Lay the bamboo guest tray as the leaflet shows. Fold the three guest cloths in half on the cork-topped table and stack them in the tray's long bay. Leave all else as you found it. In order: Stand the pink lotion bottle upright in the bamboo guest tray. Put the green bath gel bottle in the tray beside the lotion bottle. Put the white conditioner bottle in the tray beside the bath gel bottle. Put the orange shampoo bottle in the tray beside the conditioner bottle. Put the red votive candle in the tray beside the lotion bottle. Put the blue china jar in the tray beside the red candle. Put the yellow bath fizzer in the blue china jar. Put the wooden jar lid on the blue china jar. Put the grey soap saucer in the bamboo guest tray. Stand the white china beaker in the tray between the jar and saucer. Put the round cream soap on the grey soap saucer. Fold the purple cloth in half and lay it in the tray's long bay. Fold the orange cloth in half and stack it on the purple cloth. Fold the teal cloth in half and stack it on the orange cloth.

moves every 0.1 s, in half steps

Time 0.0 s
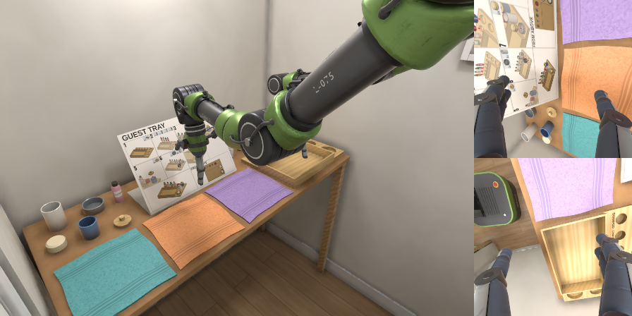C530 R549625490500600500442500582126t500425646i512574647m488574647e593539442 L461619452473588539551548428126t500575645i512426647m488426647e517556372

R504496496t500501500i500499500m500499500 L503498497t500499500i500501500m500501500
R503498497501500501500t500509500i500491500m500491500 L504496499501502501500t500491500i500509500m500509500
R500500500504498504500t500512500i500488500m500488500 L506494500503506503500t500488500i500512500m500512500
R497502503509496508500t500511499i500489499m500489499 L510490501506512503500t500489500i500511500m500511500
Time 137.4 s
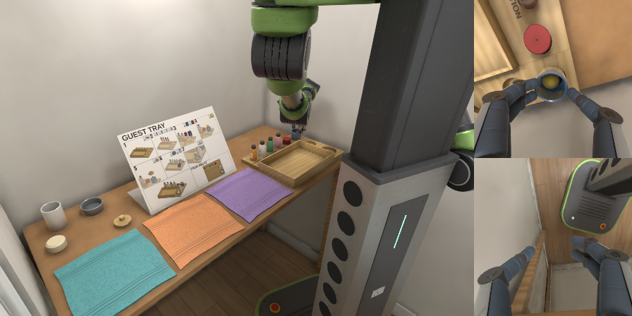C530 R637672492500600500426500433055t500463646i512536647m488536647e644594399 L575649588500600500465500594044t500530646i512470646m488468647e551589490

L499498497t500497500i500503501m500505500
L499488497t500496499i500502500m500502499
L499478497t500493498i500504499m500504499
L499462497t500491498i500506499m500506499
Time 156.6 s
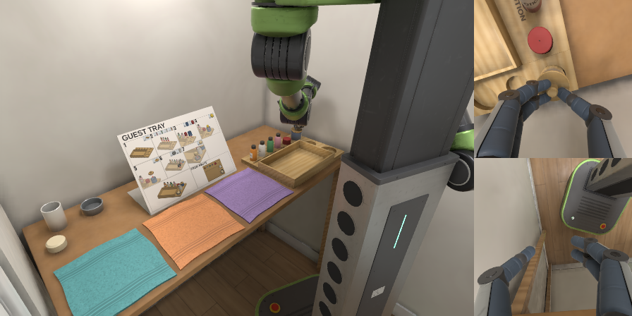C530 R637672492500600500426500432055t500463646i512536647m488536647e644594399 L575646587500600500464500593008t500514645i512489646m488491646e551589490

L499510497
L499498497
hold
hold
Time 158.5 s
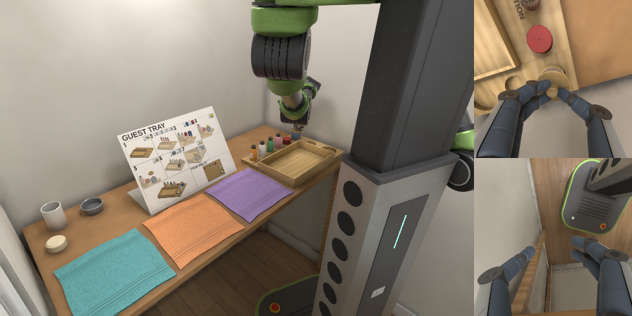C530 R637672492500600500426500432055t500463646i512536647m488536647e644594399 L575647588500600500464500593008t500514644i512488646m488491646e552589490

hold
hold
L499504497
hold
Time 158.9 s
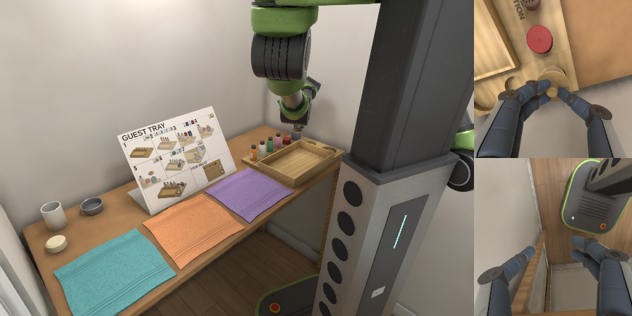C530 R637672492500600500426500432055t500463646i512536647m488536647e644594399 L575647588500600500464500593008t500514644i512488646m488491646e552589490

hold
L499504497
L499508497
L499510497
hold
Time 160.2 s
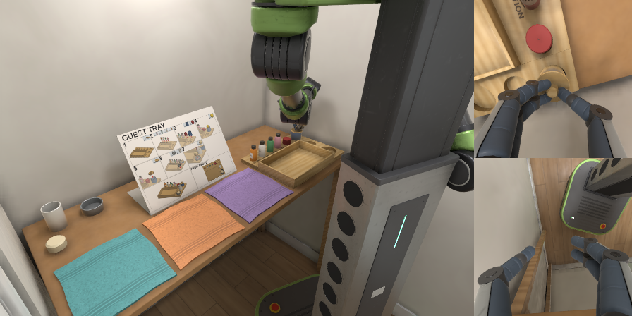C530 R637672492500600500426500432055t500463646i512536647m488536647e644594399 L576648588500600500464500593007t500514644i512489646m488491646e552588491

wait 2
L498512496t500496499i500504499m500502499
L498510496t500499500i500501500m500501500
Lt500501500i500499500m500499500
L499508494t500503500i500497500m500497500
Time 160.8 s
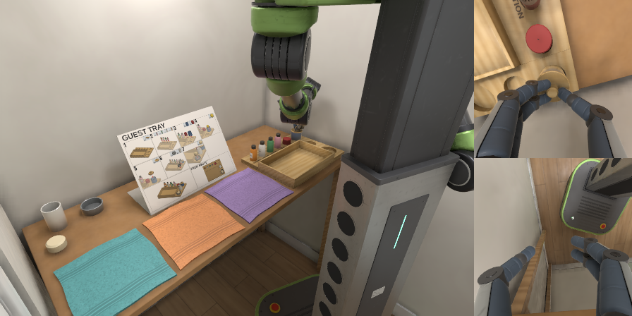C530 R637672492500600500426500433055t500463646i512536647m488536647e644594399 L575648588500600500464500593009t500515644i512488646m488491646e552589490

L499506494t500504500i500496500m500496500
Lt500507501i500492501m500490501
Lt500516501i500483501m500480501
Lt500519501i500481501m500478501
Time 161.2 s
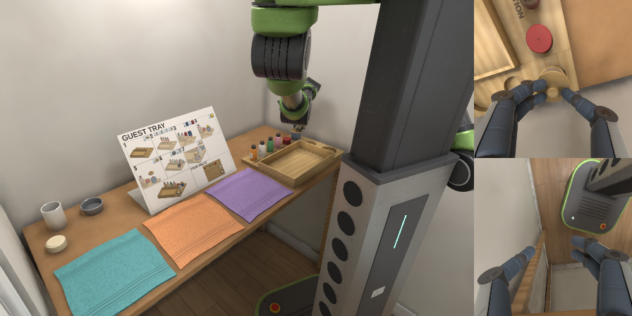C530 R637672492500600500426500433055t500463646i512536647m488536647e644594399 L576648588500600500464500593028t500524645i512479646m488480646e552589490

Lt500518501i500483501m500480501
Lt500506501i500487501m500485501
Lt500496500i500490501
Lt500493500i500493501m500496500
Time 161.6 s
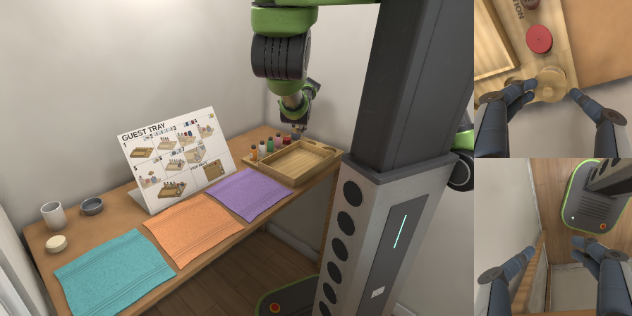C530 R637672492500600500426500432055t500463646i512536647m488536647e644594399 L575648588500600500464500593050t500533645i512468646m488463646e552589490

Li500495501m500506500
L499504497i500497502m500509500
Li500498502
Lt500497500i500499501m500499500
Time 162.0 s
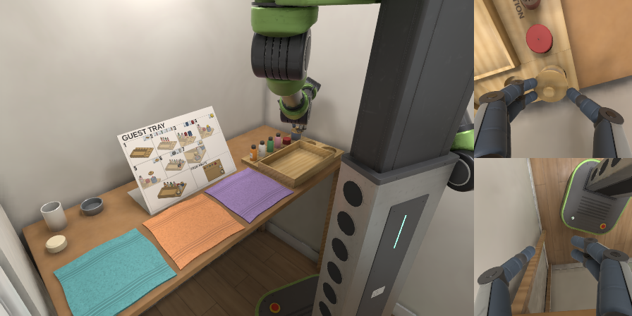C530 R637672492500600500426500432055t500463646i512536647m488536647e644594399 L576648588500600500464500593044t500530645i512468646m488469647e552588491

Lt500494499i500502500m500500499
Lt500495499i500502500
Lt500494499i500505500m500503500
Lt500496499i500504500m500503500
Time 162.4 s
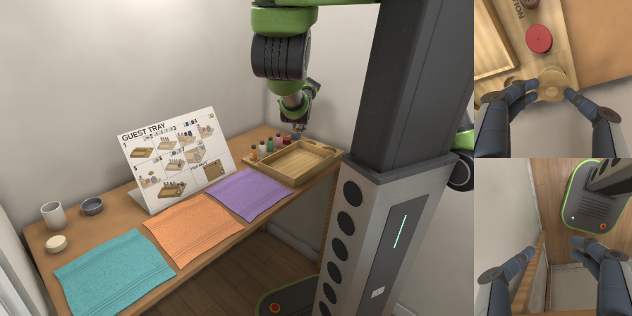C530 R637672492500600500426500432055t500463646i512536647m488536647e644594399 L576648588500600500464500593038t500525645i512471646m488470646e552588491

Lt500495499i500504500m500504500
L499502494t500494499m500504500
L499498494t500495499m500502500
L499490494t500497500i500501501m500501500
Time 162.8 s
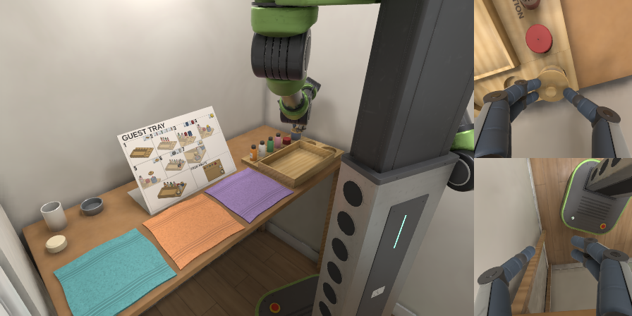C530 R637672492500600500426500432055t500463646i512536647m488536647e644594399 L575648588500600500464500593035t500524645i512474646m488471646e552589490

L499482494t500499500i500498501m500500499
L498472496m500499500
L499462497t500506501m500501501
L498462499m500501501
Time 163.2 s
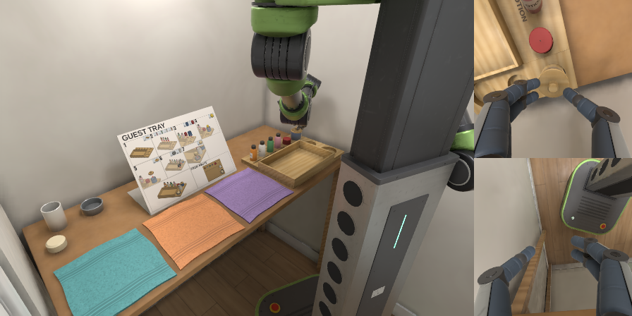C530 R637672492500600500426500432055t500463646i512536647m488536647e644594399 L575644587500600500464500593037t500526645i512472646m488471647e551589490

hold
hold
hold
hold
L499488494t500508500i500492500m500492500
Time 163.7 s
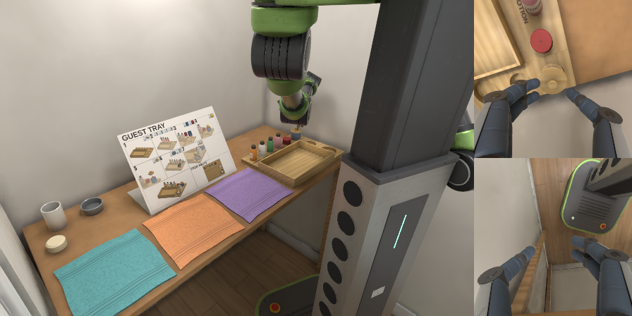C530 R637672492500600500426500433055t500463646i512536647m488536647e644594399 L575641588500600500464500593040t500529646i512472646m488472647e552589490

L498478492t500517500i500484500m500484500
L496466488t500523500i500477500m500477500
L492460483t500519500i500481500m500481500
L485460472500498500500i500488500
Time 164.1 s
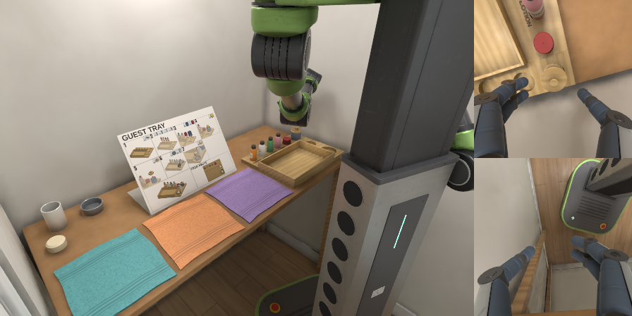C530 R637672492500600500426500432055t500463646i512536647m488536647e644594399 L575637586500600500464500593082t500550646i512451647m488451647e551590489

L476466459500494500500
L465476446500492500500
L457484436500492500500
L449490426500490500500
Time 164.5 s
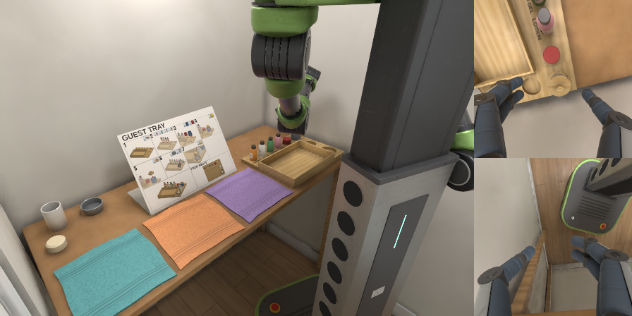C530 R637672492500600500426500432055t500463646i512536647m488536647e644594399 L570633579500600500460500592091t500555646i512446647m488447647e548597484

L444494419500490500500
L438496413500488500500
L434496405498488499500
L430496401498486499500
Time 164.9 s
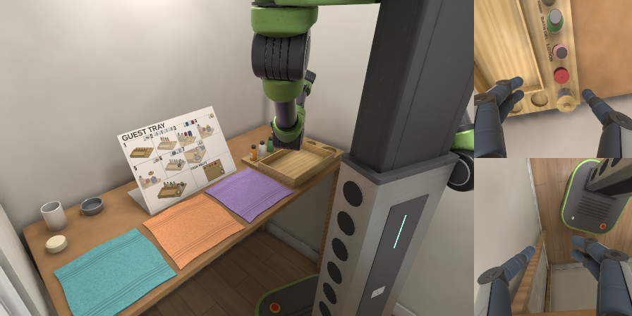C530 R637672492500600500426500433055t500463646i512536647m488536647e644594399 L562632568500600501455499590091t500555646i512446647m488447647e543606473

L427496394497486501500
L425496393499484502500
L420496393499484502500
L418496396500484500500
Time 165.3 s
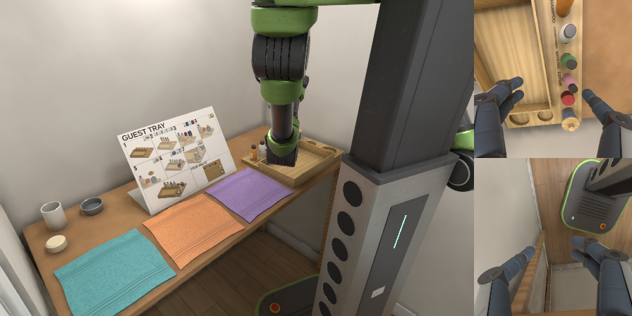C530 R637672492500600500426500432055t500463646i512536647m488536647e644594399 L549631549500600501447499585091t500555646i512446647m488447647e537615459

L415496398498482499500
L412498402498482499500
L409498404499480502500
L407500407499480502500
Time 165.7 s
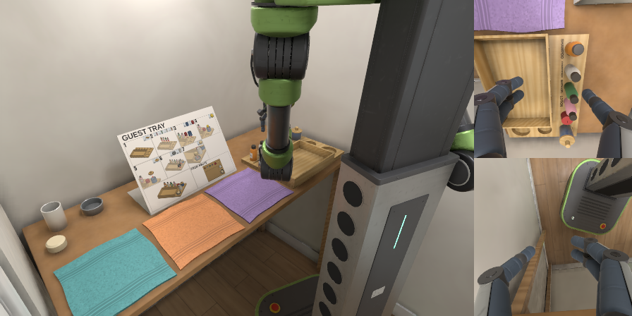C530 R637672492500600500426500432055t500463646i512536647m488536647e644594399 L534631532501600501439500579091t500555646i512446647m488447647e531620446

L403500413499478502500
L400500415499478502500
L399500417499476502500
L398502418499476502500
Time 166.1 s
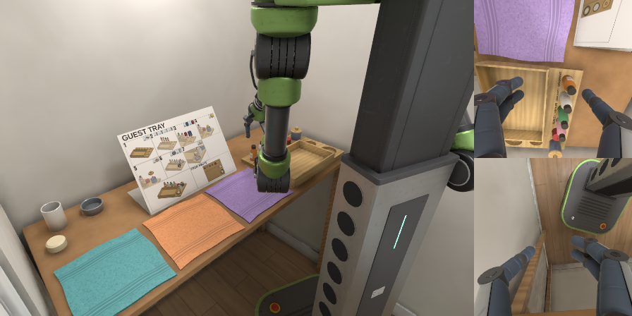C530 R637672492500600500426500432055t500463646i512536647m488536647e644594399 L520631520500600501431500572091t500555646i512446647m488447647e527622434

L397502420498476499500
L397502420498476499500
L397502420499476502500
L397502420499476502500
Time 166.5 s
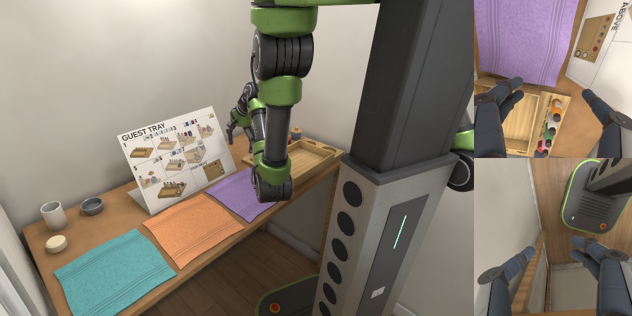C530 R637672492500600500426500432055t500463646i512536647m488536647e644594399 L501631506501600500420501561091t500555646i512446647m488447647e526623424

L397502420499476502500
L395500422499476502500
L397502420499476502500
L398500421499476502500
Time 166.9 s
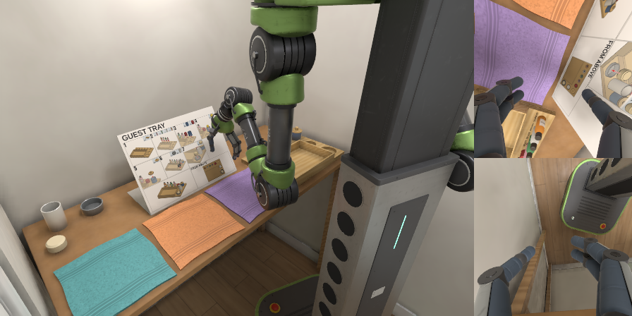C530 R637672492500600500426500432055t500463646i512536647m488536647e644594399 L484632493501600500413501549091t500555646i512446647m488447647e528623418

L398502421499474502500
L399500419499472502500
L398500418499472502500
L398500418499470502500
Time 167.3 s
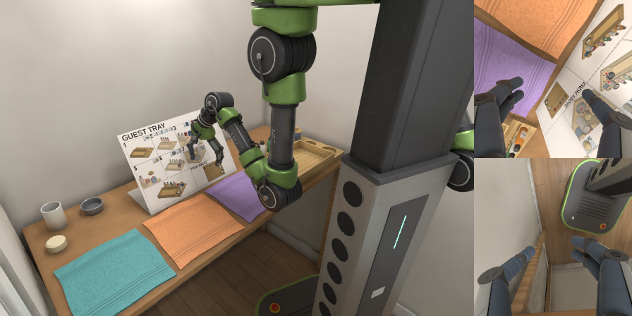C530 R637672492500600500426500432055t500463646i512536647m488536647e644594399 L467632480501600500407501535091t500555646i512446647m488447647e530623418

L399500417499470502500
L399500417499468502500
L401500416499468502500
L401500416499466502500
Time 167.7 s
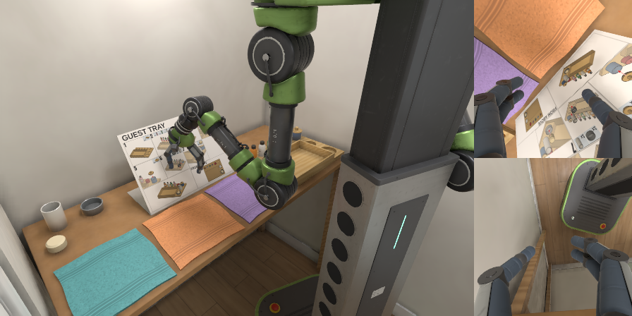C530 R637672492500600500426500432055t500463646i512536647m488536647e644594399 L450632466501600501402501519091t500555646i512446647m488447647e527623422

L402500414499466502500
L401500416499466502500
L400500415499466502500
L398500418499468502500
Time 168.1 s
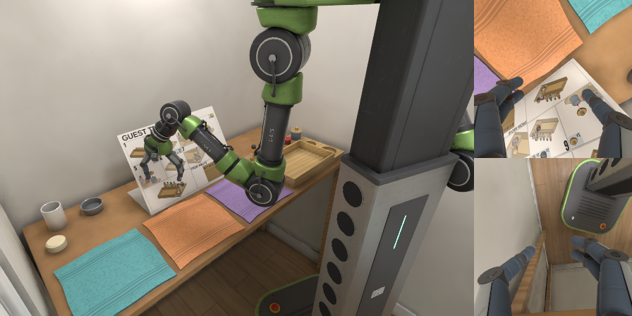C530 R637672492500600500426500432055t500463646i512536647m488536647e644594399 L434632452501600501400501499091t500555646i512446647m488447647e519623425

L394500423499470502500
L392500431499474502500
L388500438497478501500
L383500447499484502500
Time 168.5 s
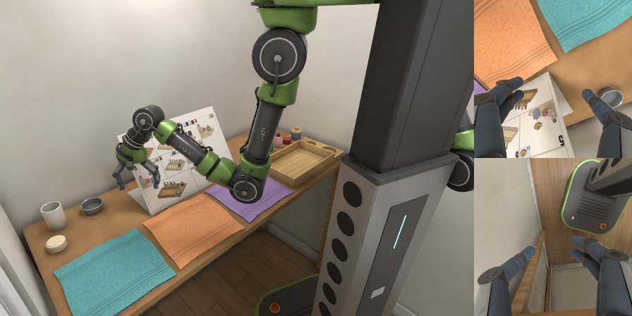C530 R637672492500600500426500432055t500463646i512536647m488536647e644594399 L416632440501600501401501484091t500555646i512446647m488447647e506621427

L379500456499488502500
L377502464
L376504473499496502500
L377506490499500502500
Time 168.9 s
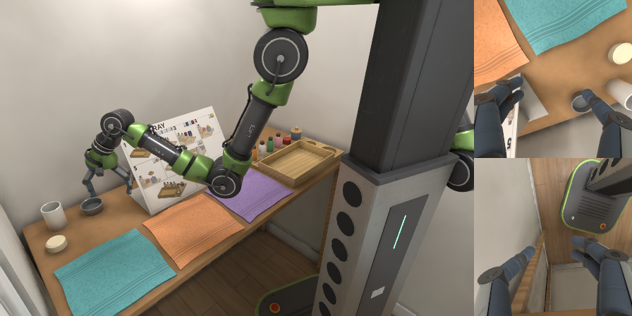C530 R637672492500600500426500432055t500463646i512536647m488536647e644594399 L396633434501600500402501478091t500555646i512446647m488447647e489615427

L382510509499504502500
L395516534499510502500
L411522553501514503500
L428524568501516503500
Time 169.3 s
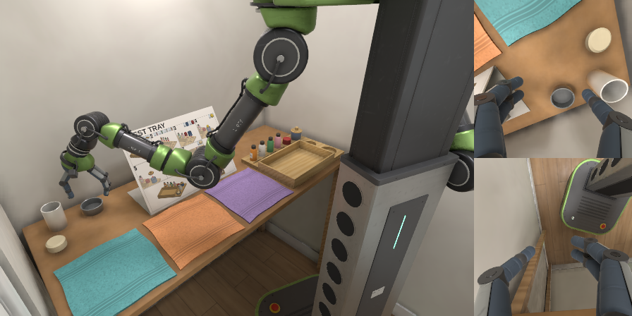C530 R637672492500600500426500432055t500463646i512536647m488536647e644594399 L378636437501600500402501482091t500555646i512446647m488447647e475608429

L441524574501516503500
L453528569501516503500
L465534561502514501500
L476542546500512500500
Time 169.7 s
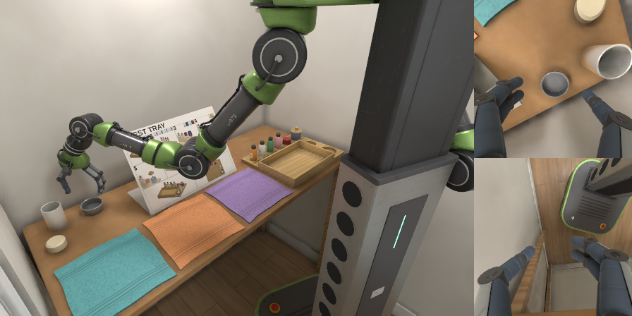C530 R637672492500600500426500433055t500463646i512536647m488536647e643594399 L368641448501600500400501491091t500555646i512446647m488447647e469603434

L485544536500508500500
L494544525501506503500
L499540516501504503500
L503534511501504503500
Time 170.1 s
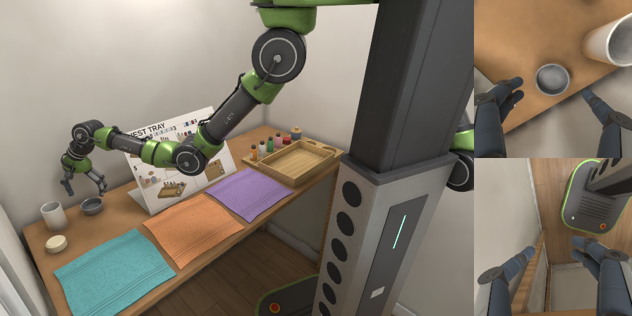C530 R637672492500600500426500432055t500463646i512536647m488536647e644594399 L366648453500600500400500495091t500555646i512446647m488447647e468602435

L503526507
L502516504500502500500
hold
hold
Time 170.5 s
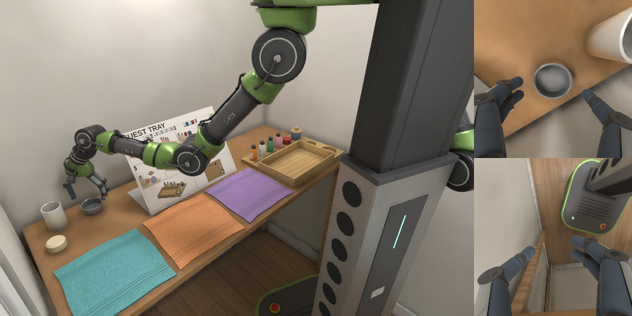C530 R637672492500600500426500433055t500463646i512536647m488536647e644594399 L366652454500600500400500496091t500555646i512446647m488447647e468602436

hold
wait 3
L505496503
hold
hold
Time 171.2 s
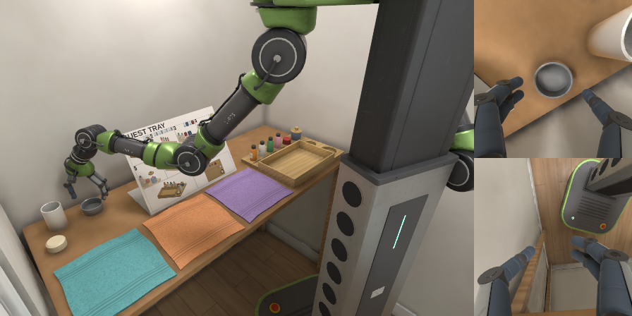C530 R637672492500600500426500433055t500463646i512536647m488536647e644594399 L367652454500600500400500496091t500555646i512446647m488447647e468602436

hold
hold
L503506499
L501514498
L501524498
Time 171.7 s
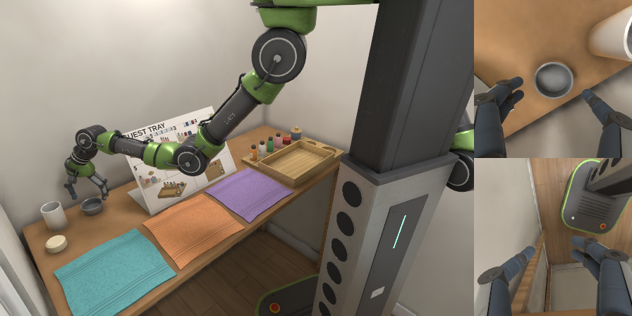C530 R637672492500600500426500432055t500463646i512536647m488536647e644594399 L367653455500600500400500496091t500555646i512446647m488447647e468602436

L501530498
L501532498
L501530498
L503526499
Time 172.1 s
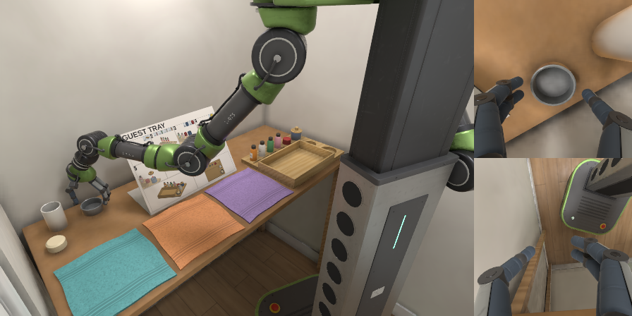C530 R637672492500600500426500432055t500463646i512536647m488536647e644594399 L367658454500600500400500496091t500555646i512446647m488447647e468602436

L503520499
L503512499
hold
hold
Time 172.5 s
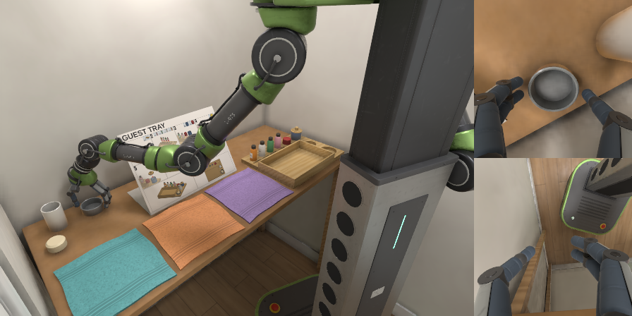C530 R637672492500600500426500433055t500463646i512536647m488536647e644594399 L367661454500600500400500496091t500555646i512446647m488447647e468602436

hold
Lt500497500i500503500m500503500
Lt500496500i500504500m500504500
Li500504500
Lt500496500i500504500m500504500
Lt500496500i500504500m500504500
Lt500496500i500504500m500504500
Lt500496500i500505500m500504500
Lt500496500i500505500m500504500
Lt500496500i500505500m500504500
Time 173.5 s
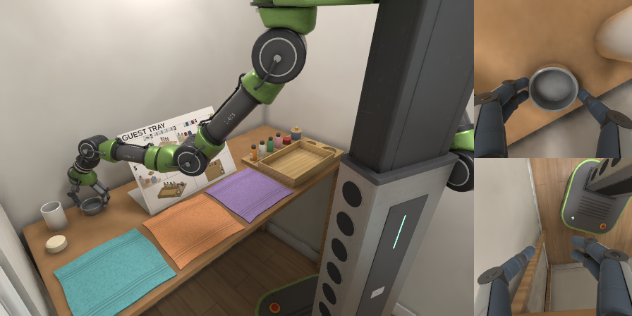C530 R637672492500600500426500433055t500463646i512536647m488536647e644594399 L367661454500600500400500496073t500546646i512456647m488456647e468602436

Lt500501500i500505500m500505500
Li500500499
Lm500505500
Li500499500m500505500
Lt500497499i500503500m500502499
Lt500490499i500508500m500506499
Lt500483498i500513499m500510498
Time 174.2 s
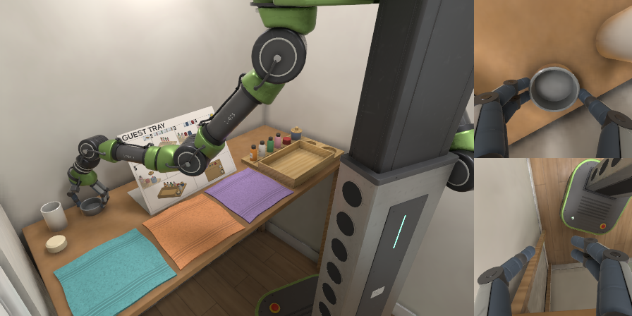C530 R637672492500600500426500432055t500463646i512536647m488536647e644594399 L367661454500600500400500496070t500546645i512459646m488460647e468602436

Lm500512499
Lt500483498i500514498m500514498
hold
hold
L503488499
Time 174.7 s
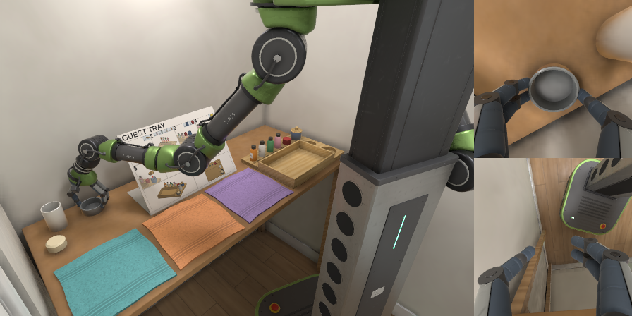C530 R637672492500600500426500433055t500463646i512536647m488536647e644594399 L367661454500600500400500496068t500544645i512459646m488460646e468602436

L501476498
L502462497
L502452497
L500444496
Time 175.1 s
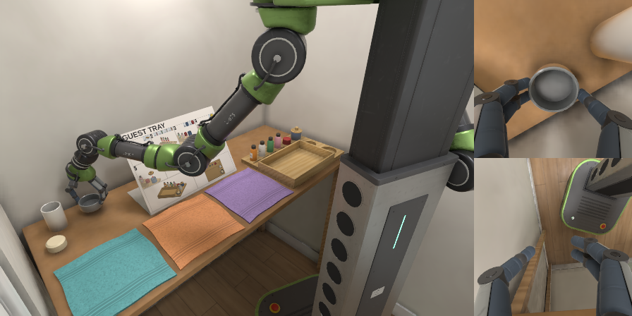C530 R637672492500600500426500432055t500463646i512536647m488536647e644594399 L367656454500600500400500496068t500544645i512459646m488460646e468602436

L501436494502498501500
L506428487
L513424480500494500500
L526432462500490500500
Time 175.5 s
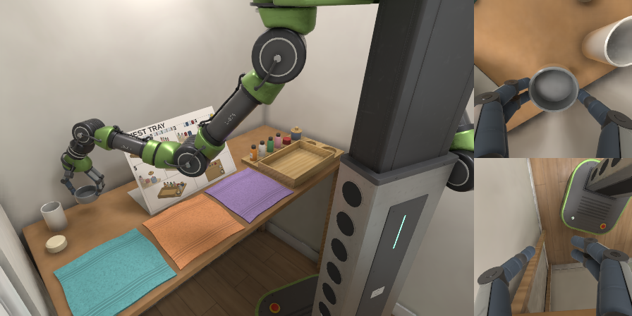C530 R637672492500600500426500433055t500463646i512536647m488536647e644594399 L367644452500600500400500494068t500544645i512459646m488460646e468602435

L540442442500486500500
L555454426500484500500
L567462417500482500500
L583470422500482500500
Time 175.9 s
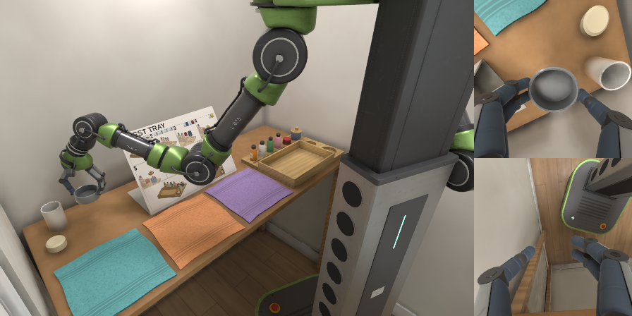C530 R637672492500600500426500432055t500463646i512536647m488536647e644594399 L376637440499600501401499485068t500544645i512459646m488460646e474607431

L600474437500484500500
L612480463
L619484489
L623490510499500497500
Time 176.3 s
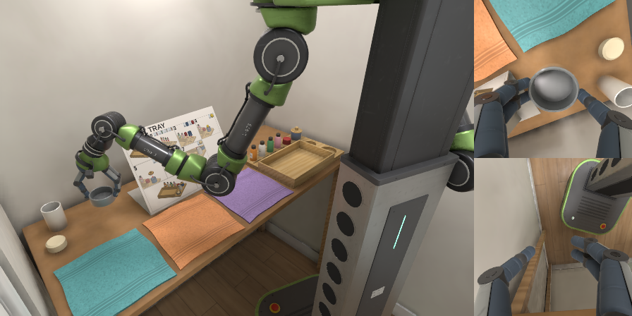C530 R637672492500600500426500433055t500463646i512536647m488536647e644594399 L393634434499600501402499480068t500544645i512459646m488460646e487614427

L625494523499504497500
L624496531499508497500
L622496538498510499500
L621496544498514499500
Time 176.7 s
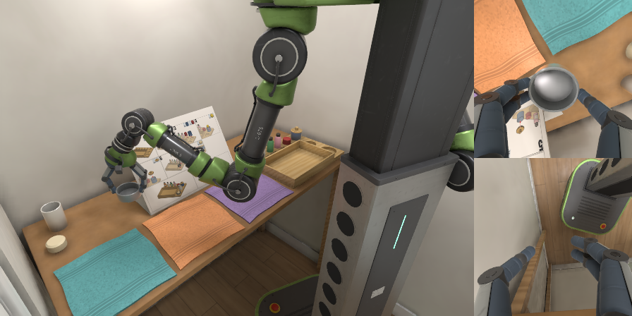C530 R637672492500600500426500432055t500463646i512536647m488536647e644594399 L413634439499600500401499484068t500544645i512459646m488460646e503620427

L618496549500516500500
L614496556501520498500
L611498561501524498500
L606498568501528498500
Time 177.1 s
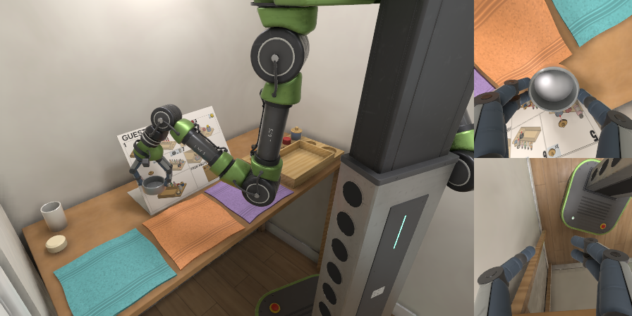C530 R637672492500600500426500432055t500463646i512536647m488536647e644594399 L432633448499600500400499495068t500544645i512459646m488460646e518622425

L604500571501532498500
L602498574501534498500
L599500575500534500500
L599500575500534500500
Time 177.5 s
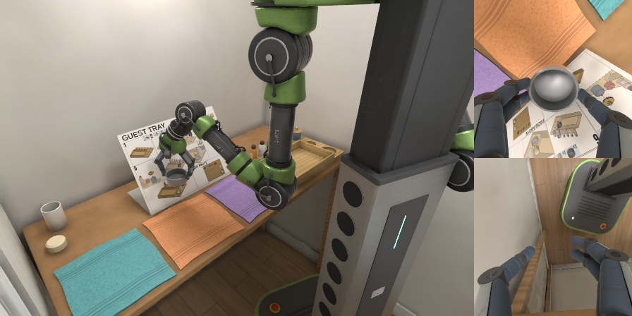C530 R637672492500600500426500432055t500463646i512536647m488536647e644594399 L448633461499600500401499514068t500544645i512459646m488460646e528623421

L599500575501532498500
L601498576501532498500
L602498574501532498500
L603500573501532498500
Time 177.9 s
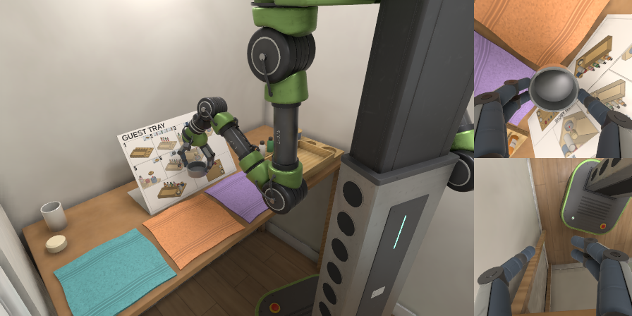C530 R637672492500600500426500432055t500463646i512536647m488536647e644594399 L465633473499600500405499532068t500544645i512459646m488460646e533622415

L602500572501530498500
L604500571501528498500
L605500569501528498500
L606500568501526498500
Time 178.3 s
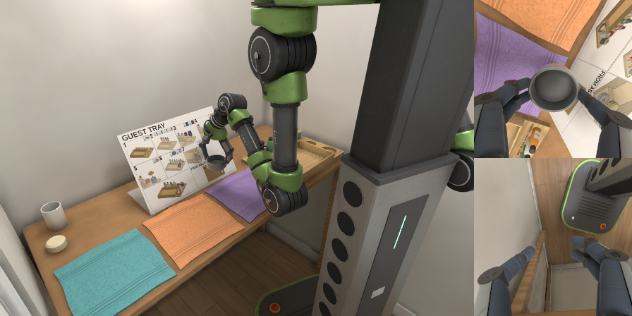C530 R637672492500600500426500432055t500463646i512536647m488536647e644594399 L482633484499600500412499547068t500544645i512459646m488460646e532622411

L606500568501526498500
L607500566500524500500
L607500566500524500500
L608498564501522498500
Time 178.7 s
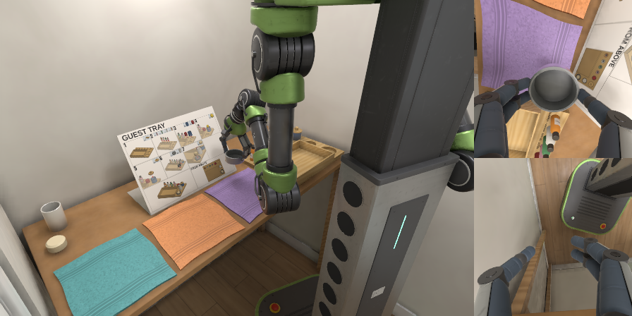C530 R637672492500600500426500432055t500463646i512536647m488536647e644594399 L499633495499600500419499559068t500544645i512459646m488460646e528622412

L608500564501522498500
L608498564501522498500
L609500562501524498500
L608498564501524498500
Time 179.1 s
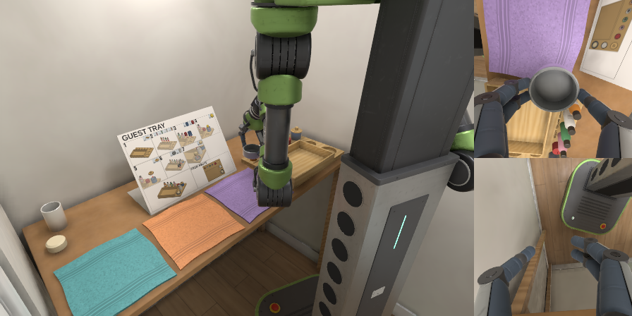C530 R637672492500600500426500432055t500463646i512536647m488536647e644594399 L515633504499600500426499567068t500544645i512459646m488460646e526623419

L609500562501524498500
L609500562501522498500
L608500561500520500500
L609500560501518498500
